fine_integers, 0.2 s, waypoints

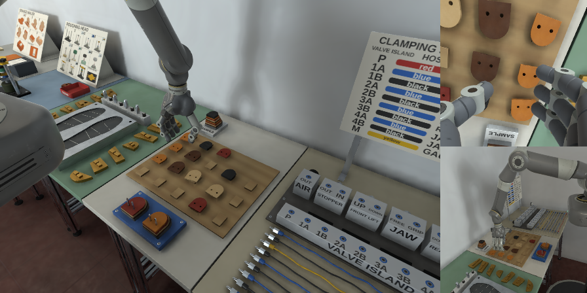R 630 38 885, 0 2 -100, -1 100 2, 57, tips 0 -41 176, 30 39 178, 0 39 178, -30 39 178. Base. Camera -42 -445 1451, 72 35 -60, 44 -90 1
62974,3768,88459,137,-31375,-258,5688,0,-4071,17569,3034,3851,17787,0,3947,17841,-3034,3880,17770,0,0,0

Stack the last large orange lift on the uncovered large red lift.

67384,5256,87065,317,-31431,-241,5684,0,-4029,17578,3034,3820,17784,0,4009,17847,-3034,3818,17768,-5,0,0
